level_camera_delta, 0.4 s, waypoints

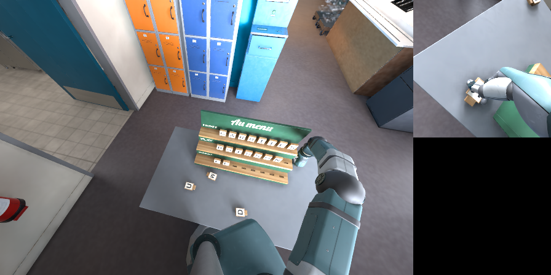R 562 818 365, 10 80 59, -14 60 -79, 0, tips 55 57 113, 20 42 64, 5 44 113. Base. Head 70 58. Camera 828, 0 84 54, 100 0 0

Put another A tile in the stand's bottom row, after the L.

R500479500500500500501t494506499i500501499m500500500 B500500500 E500500
